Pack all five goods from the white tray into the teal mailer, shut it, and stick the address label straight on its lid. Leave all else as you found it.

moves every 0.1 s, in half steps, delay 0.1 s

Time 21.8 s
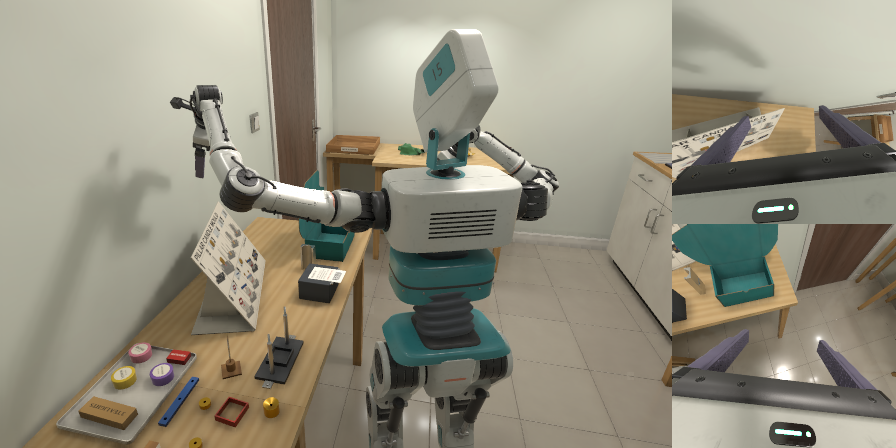C525 R586633624455582535561500579128e676619578 L395588558466575556509443582128e448581468

L427508376481498528500e519524450
L435518374479498524500e518532452
L442530375477498521500e519536454
L448540378477498516500e519538459
L458550384477498512500e516544465
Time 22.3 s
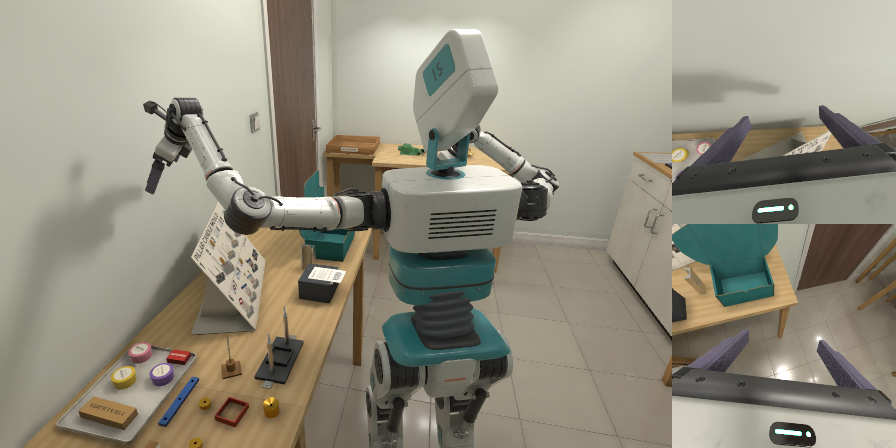C525 R586633624455582535561500579128e676619578 L376591523446572542521463590128e454589453

L466558391478500509500e518544466
L472564402479502504500e518542470
L479568412480502501500e515542477
L485572422482504500500e511548483
Re496504502 L490572433484504499500e511548487
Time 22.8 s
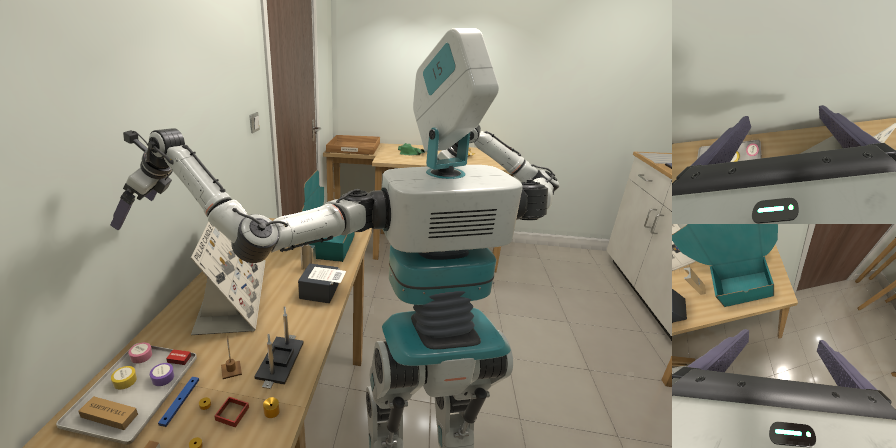C525 R586633624455582535561500579128e676618578 L366608494441575529525483595128e459602444

L495568442483504498500e511542490
L498564454485506497500e508536494
L501558463489506497500e510532493
L501552472491504496500e509528495
L502544478492504497500e504528500
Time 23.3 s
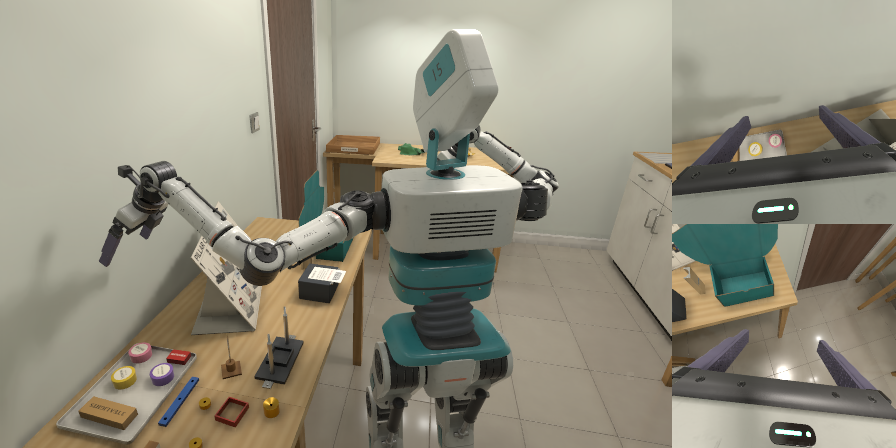C525 R586633624455582535561500579128e675619578 L365626479443580522530495595128e462614441

L502536483494504497500e503520501
L503528487496504497500e504512498
L501516493497502499500e502508499
L501506497
hold
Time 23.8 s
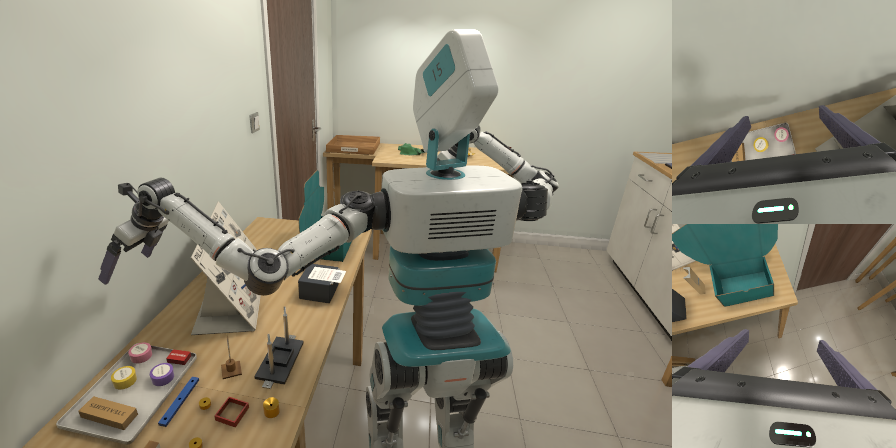C525 R586633624455582535561500579128e675619578 L365636475446582519533500594128e463619441

hold
L499502498499500498493
L494518480500500496500
L491536457500502491480
L487556432501502488500
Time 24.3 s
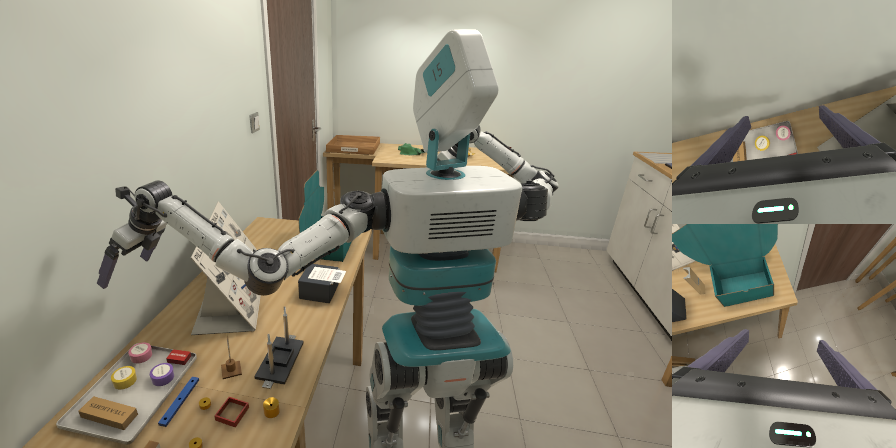C525 R586633624455582535561500579128e675619578 L365639472448583519534499594118e463619441

L485568420503502487486
L488574412503502489500
L494578411502502490487
L498582409
L499582411501500497487
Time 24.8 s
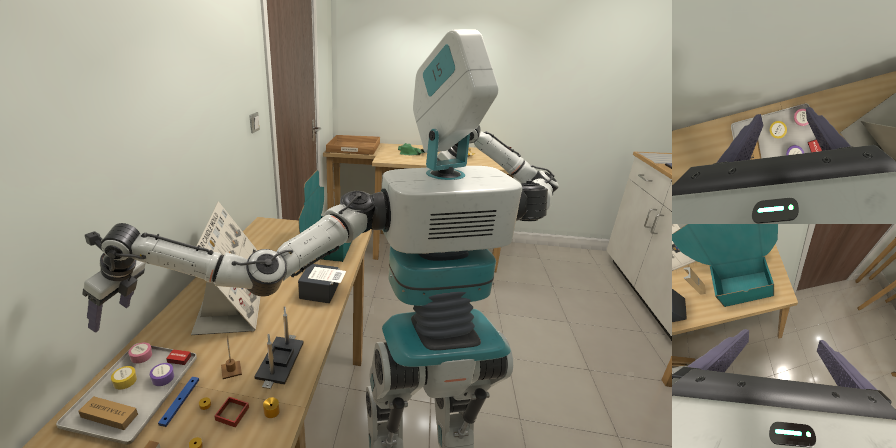C525 R586633624455582535561500579128e675619578 L362659449458588523536493593081e462620442

L506584411
L510582416497498504500
L518578421497498511500
L527570430497496515500
L527552448495494516500
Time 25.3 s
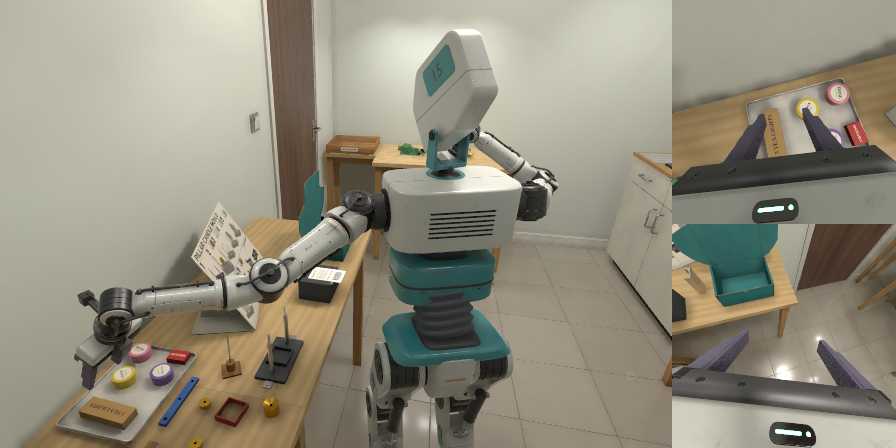C525 R586633624455582535561500579128e675619578 L365681426454586522535495593068e463626442

L521534467496496513500
L512516485497498508500
hold
L500500500
hold
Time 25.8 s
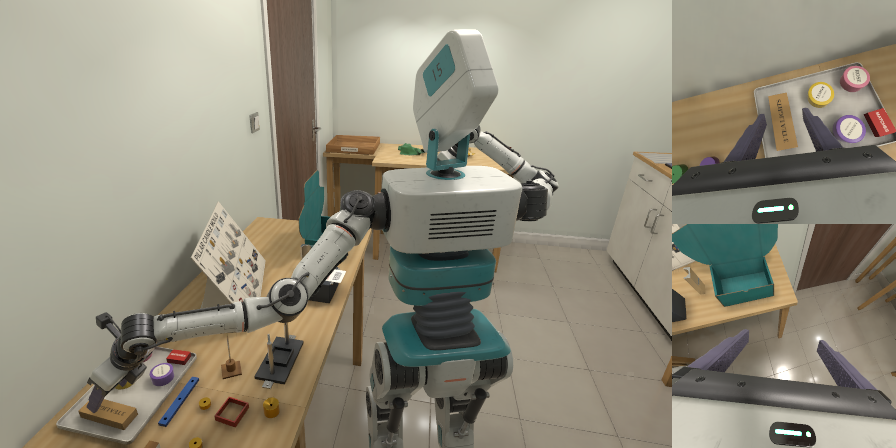C525 R586633624455582535561500579128e675619578 L369688419446582519533500594068e474636438

L498502501
L492516497500496500500
L486532494500490500500
L486540494500492500500
L491540496500496500500
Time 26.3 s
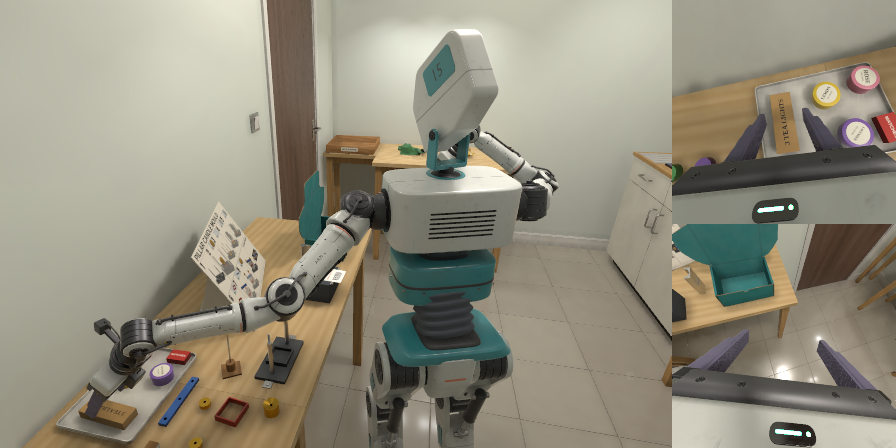C525 R586633624455582535561500579128e675619578 L367693419446582517529500596068e472636440

L495534498
L499528498500498500500
L500516500
L500506500
hold
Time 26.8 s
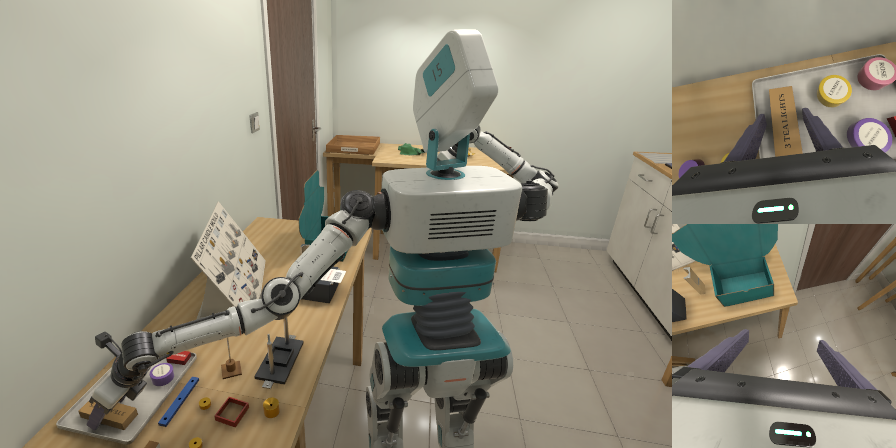C525 R586633624455582535561500579128e675619578 L366700418445582516528500596068e469638443

L500500500500500500473
hold
hold
hold
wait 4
L500494500
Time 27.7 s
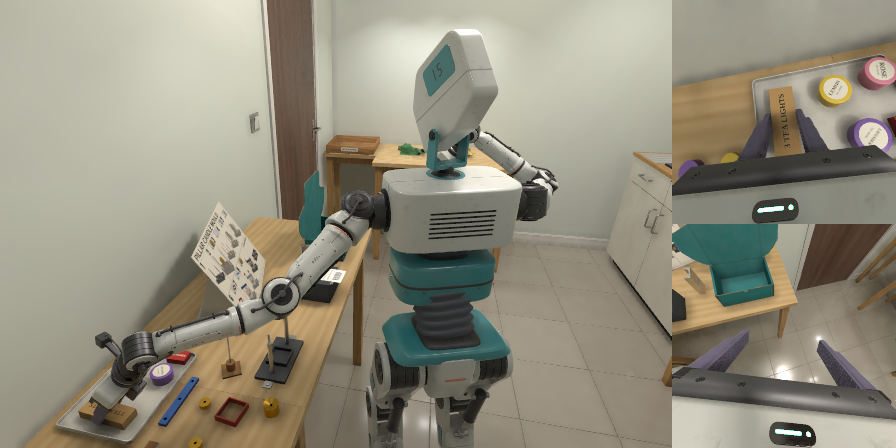C525 R586633624455582535561500579128e675619578 L366700418445582516528500596044e469638443

L500472500500500500496
L500446500
L501440502
L500448500
L500472500
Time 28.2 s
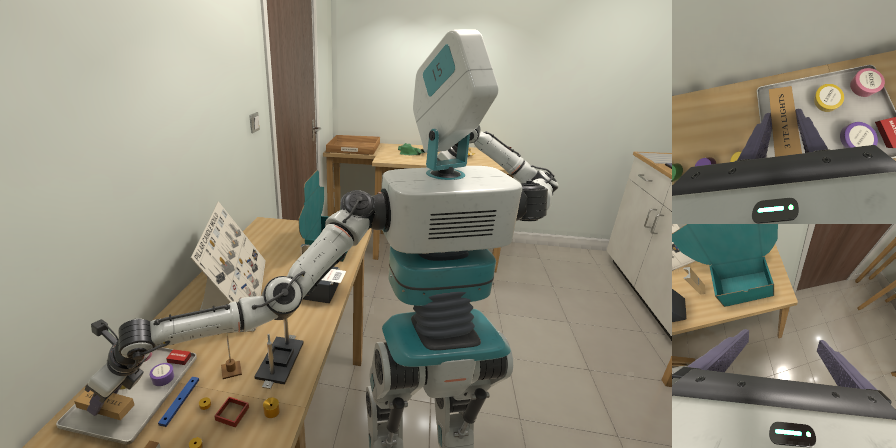C525 R586633624455582535561500579128e675619578 L366690418445582516528500596044e471636440

hold
L500500500
hold
L499496503
L497480524499506498500
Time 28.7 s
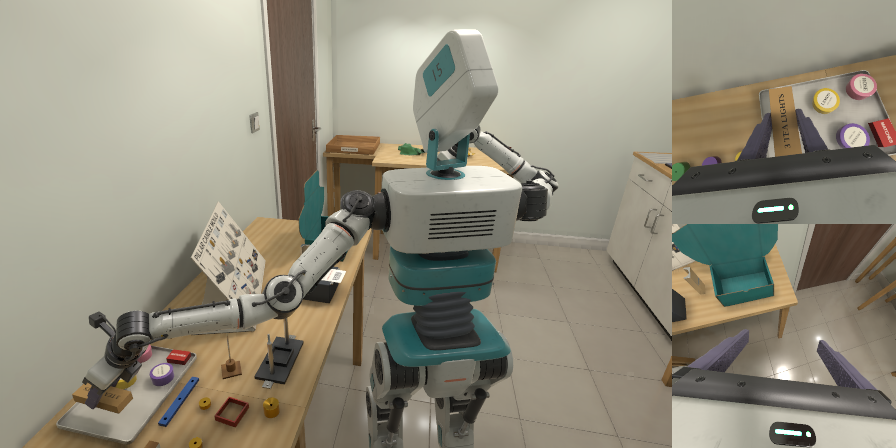C525 R586633624455582535561500579128e675619578 L366687418445582516528500596044e471635439

L495462547500512496500
L492442572502516495500
L492430590502518495500e484472499
L495424599501520493500e481468503
L499422602501520493500e478464505
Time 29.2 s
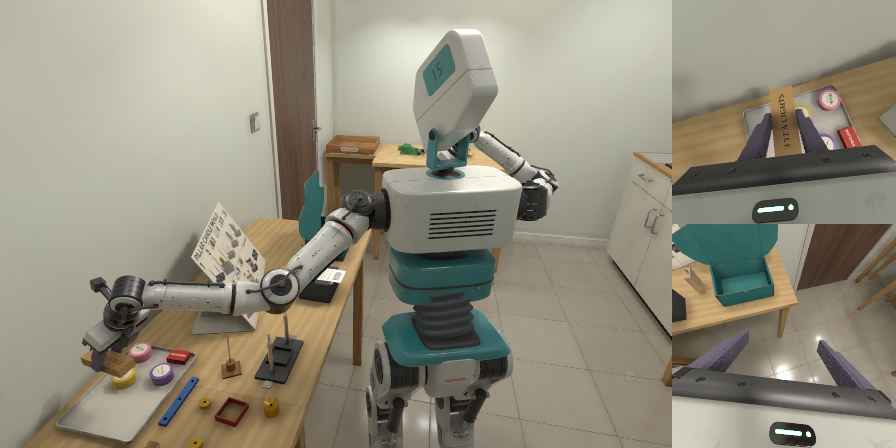C525 R586633624455582535561500579128e675619578 L364673436452584523540498592044e469631439

L505422601502518495500e480470506
L511424600503516496500
L520424600502516499500
L529426600500514500500
L538430600501512502500
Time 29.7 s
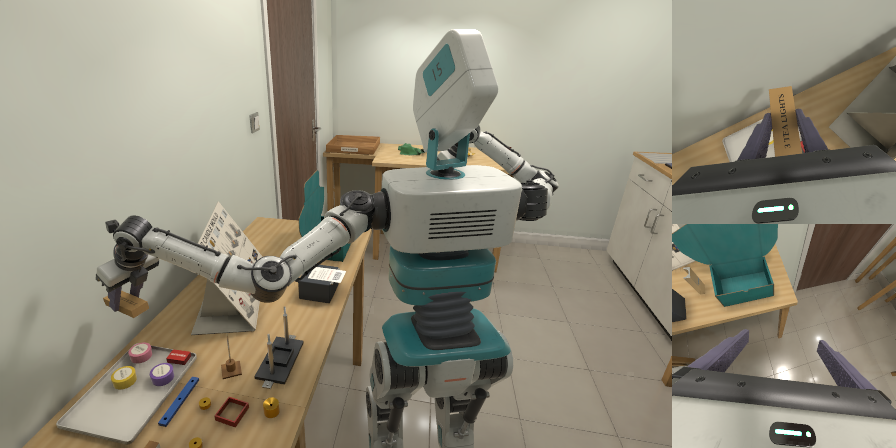C525 R586633624455582535561500579128e675619578 L368651464459586530554497584044e465623440

L544432599502512504500
L551436595502512504500
L560440595505510504500
L567446594505508504500
L571452594505508504500
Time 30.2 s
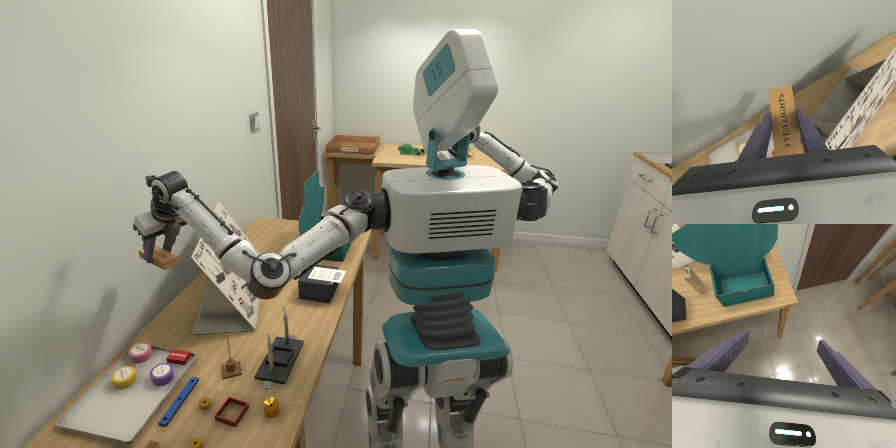C525 R586633624455582535561500579128e675619578 L382633491458584535562498579044e464621440

L576462594505508504500e491504509
L580472594504508503500e487506514
L584484594504508503500e487502514
L588494592e485500515
L589504589502504499500e479496520
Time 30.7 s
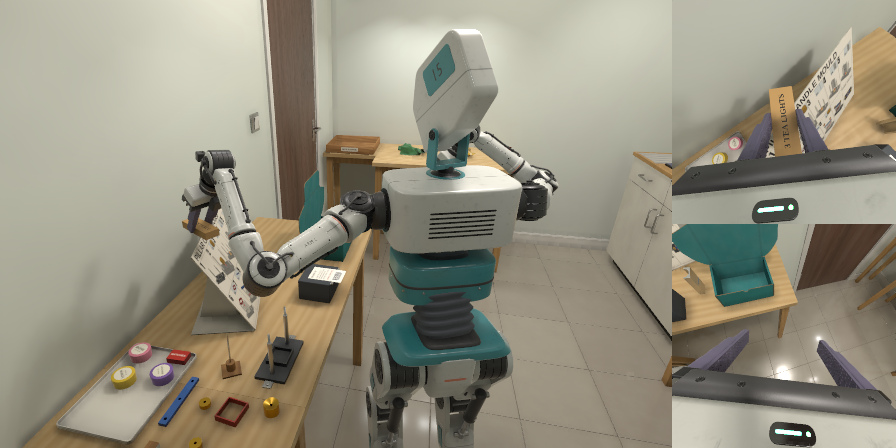C525 R586633624455582535561500579128e675619578 L404626517457581539567500575044e462621442

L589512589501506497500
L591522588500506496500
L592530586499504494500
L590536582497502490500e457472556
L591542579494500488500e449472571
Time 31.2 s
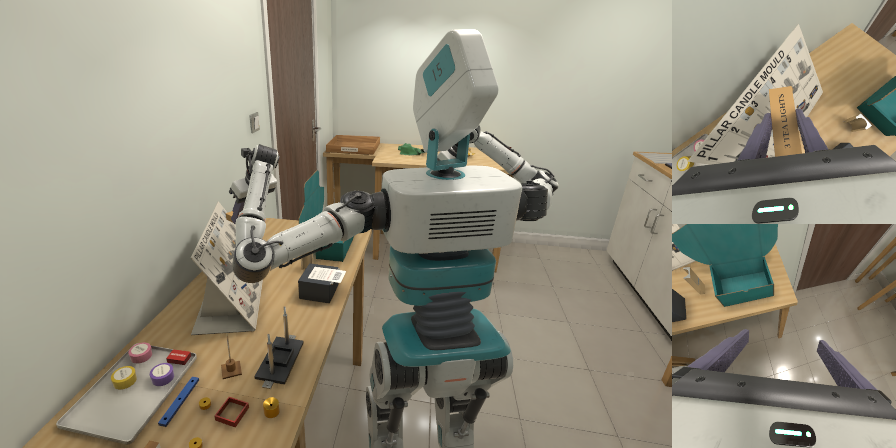C525 R586633624455582535561500579128e675619578 L430631541460583539569499573044e454617450

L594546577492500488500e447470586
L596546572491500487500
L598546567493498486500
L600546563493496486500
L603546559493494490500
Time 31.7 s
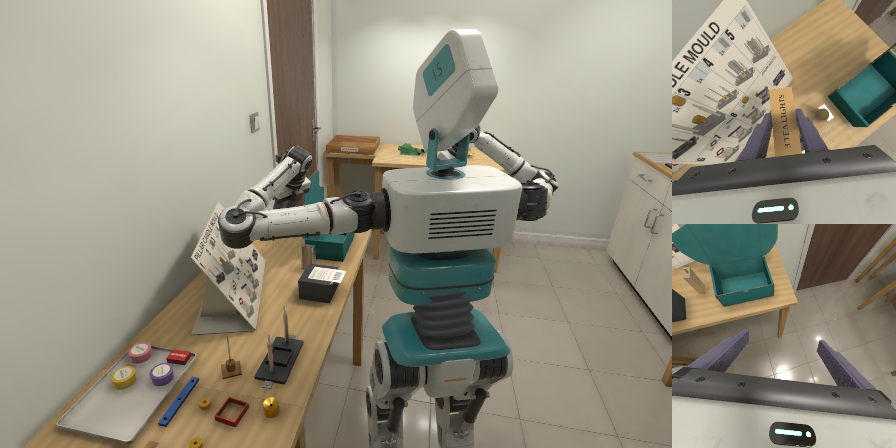C525 R586633624455582535561500579128e675619578 L456644561470590531567497574042e441608475

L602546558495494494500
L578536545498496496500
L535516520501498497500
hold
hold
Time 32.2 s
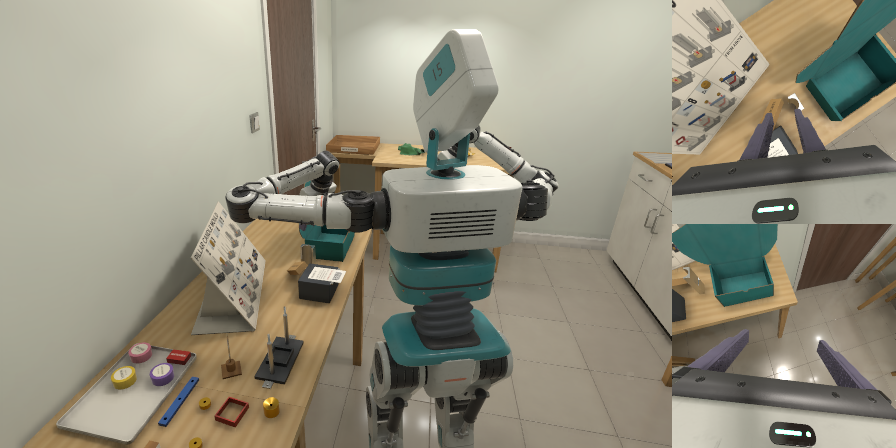C525 R586633624455582535561500579128e675619578 L475653572472592527564497577040e438605505

hold
L488524495501506488506
L477550487502512474515
L464570478502516461500
L458580475505520453523
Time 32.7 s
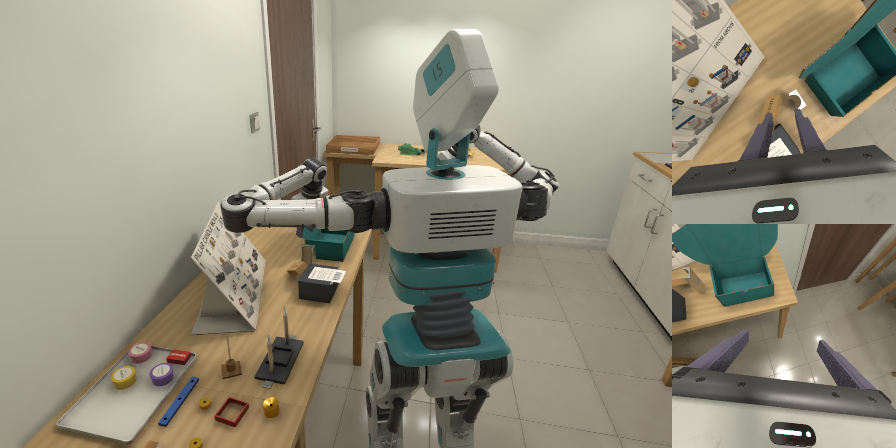C525 R586633624455582535561500579128e675619578 L472660570487595529568487573050e438606493

L456582476506520452500
L457574477507518456504e521498431
L464558483507516465500e510506472
L476540488505512475500
L489520492
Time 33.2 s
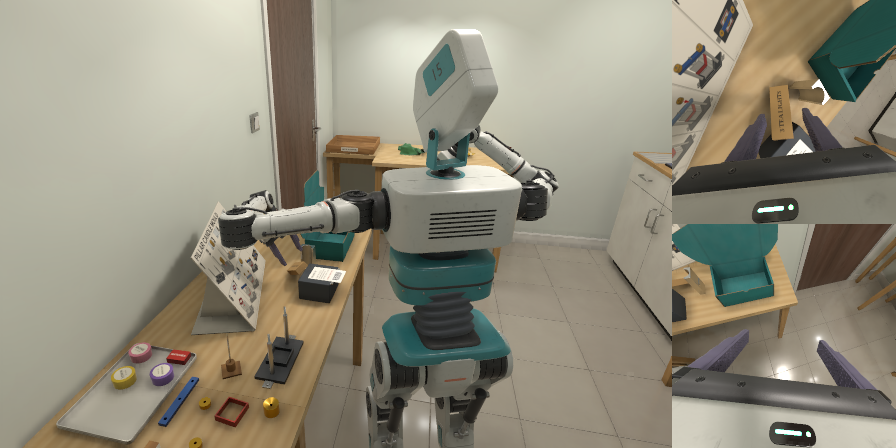C525 R586633624455582535561500579128e675619578 L461680564530590532567456560067e443606468

L496506497
hold
hold
L507516505
L513530511
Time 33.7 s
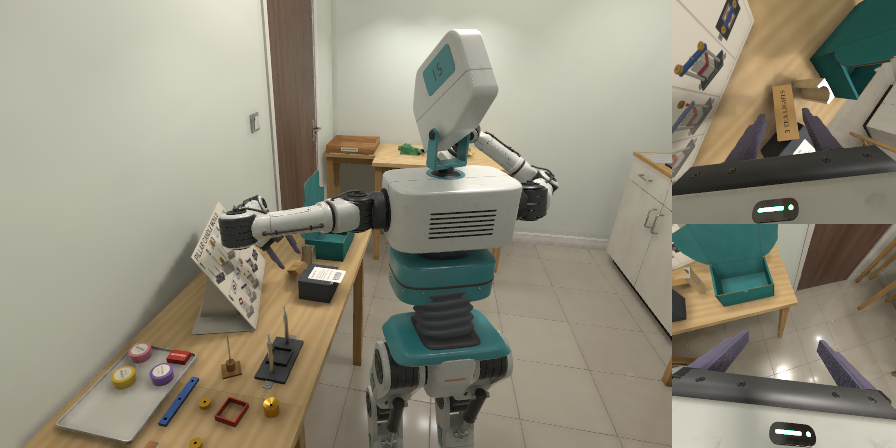C525 R586633624455582535561500579128e675619578 L460682563532589532567454559067e443606468

L514536513
L514536513
L512532510
L509524509
L505514504
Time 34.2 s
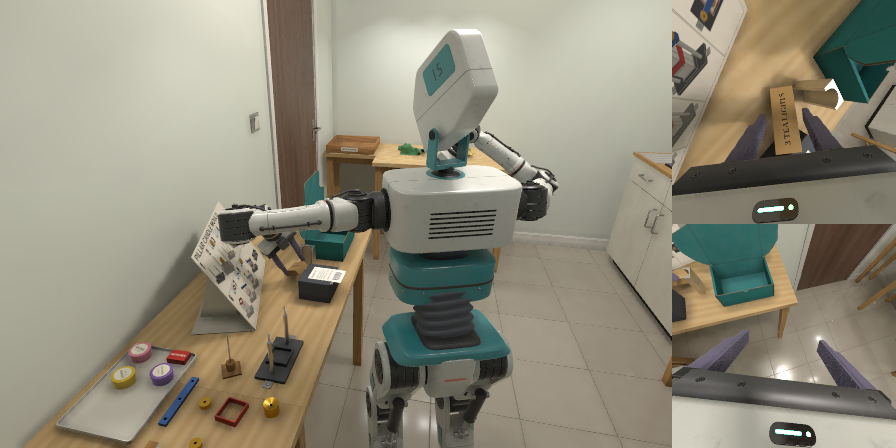C525 R586633624455582535561500579128e675619578 L463691567532589532567455559067e441606474

hold
L500500500
L500500500500500500472
hold
hold
hold
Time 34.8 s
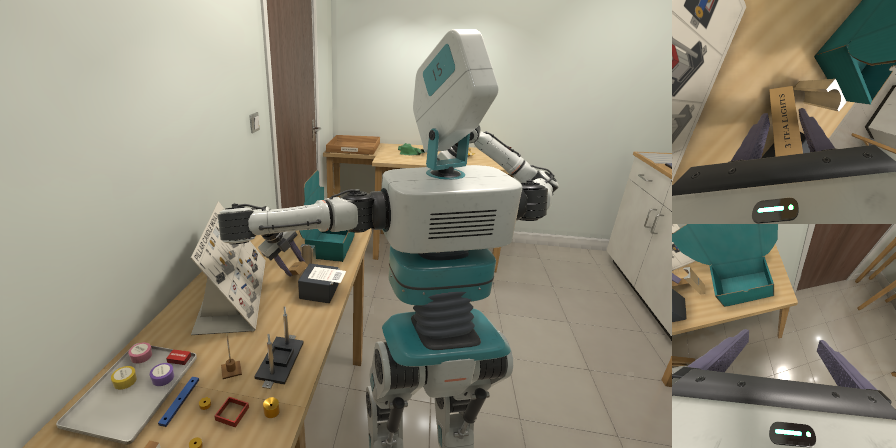C525 R586633624455582535561500579128e675619578 L464692567532589532567455559045e441606475

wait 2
L500496500
L496480497
L494462492
L492448488
L490444489
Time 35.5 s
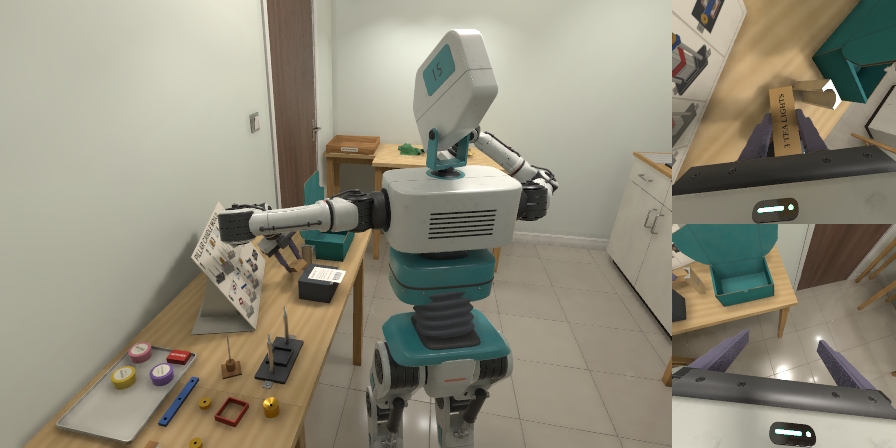C525 R586633624455582535561500579128e675619578 L463688566532589532567455559044e442606473

L493452490
L495464494e504506487
L498480496
hold
L500500500
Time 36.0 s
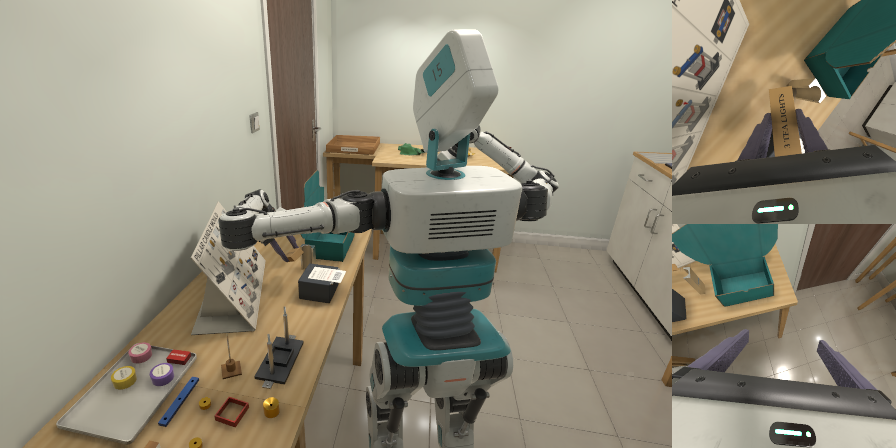C525 R586633624455582535561500579128e675619578 L461677564532589532567455559044e443606468

hold
L502496499
L511476494498492501500
L525452492498482501500
L545434508498476501500
L561430531497472499500
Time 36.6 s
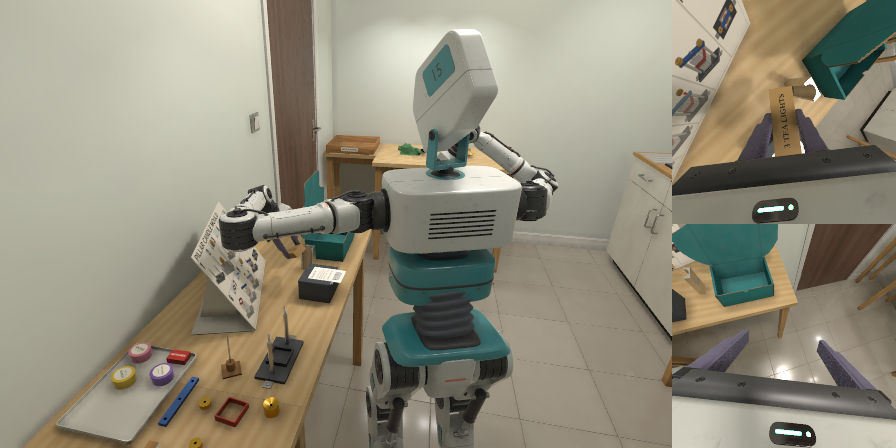C525 R586633624455582535561500579128e675619578 L464671563530590533563455564044e445606465

L572448562499472498500
L573470584500474500500
L565490599500476500500
L555506607500478500500
L546514611499478503500e496508644
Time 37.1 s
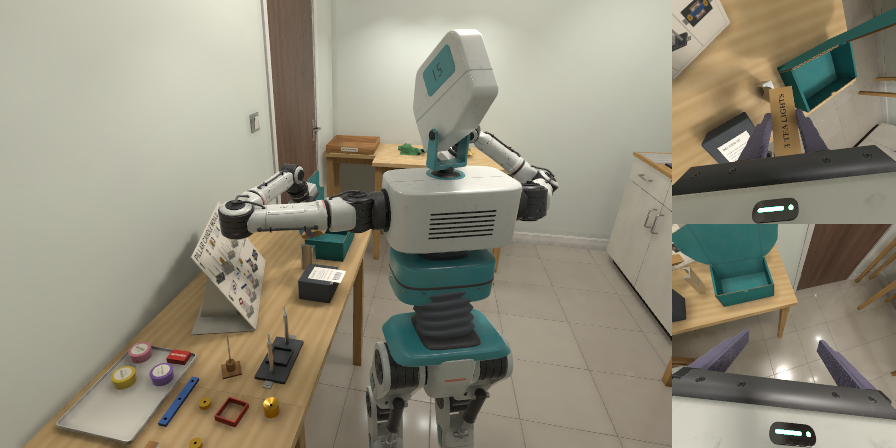C525 R586633624455582535561500579128e675619578 L482660581520590538546457578044e439606487

L540520612497478508500e513506647
L534524613497480513500e529500647
L529528613496480518500e549502646
L524528611492480524500
L520530609488480533500
